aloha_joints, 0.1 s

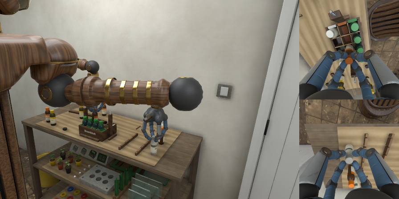R joints 80 95 -101 123 88 -78 -2, 529 -432 961, 0 0 -100, 71 71 0, 36, tips 0 -28 179, 27 0 179, 0 27 179, -28 0 179. L joints 32 96 -94 118 -87 83 -63, 554 26 1021, 0 -1 -100, -87 -50 0, 19, tips 0 19 178, 19 0 179, 0 -20 178, -19 0 179. Torso joints 325. Base. Camera -371 -839 1497, 85 42 -30, 46 -89 5
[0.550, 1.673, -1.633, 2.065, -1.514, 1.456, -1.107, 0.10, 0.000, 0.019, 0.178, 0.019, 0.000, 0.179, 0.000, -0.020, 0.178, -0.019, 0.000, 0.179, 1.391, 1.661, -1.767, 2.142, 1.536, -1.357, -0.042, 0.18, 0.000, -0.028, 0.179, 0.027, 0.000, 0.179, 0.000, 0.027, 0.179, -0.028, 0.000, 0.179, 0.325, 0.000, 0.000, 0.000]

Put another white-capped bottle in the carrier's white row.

[0.547, 1.650, -1.668, 2.064, -1.552, 1.435, -1.103, 0.02, 0.000, 0.008, 0.172, -0.002, 0.000, 0.166, 0.000, -0.001, 0.168, 0.002, -0.001, 0.167, 1.391, 1.661, -1.767, 2.143, 1.537, -1.357, -0.041, 0.18, 0.000, -0.028, 0.179, 0.027, 0.000, 0.179, 0.000, 0.027, 0.179, -0.028, 0.000, 0.179, 0.325, 0.000, 0.000, 0.000]
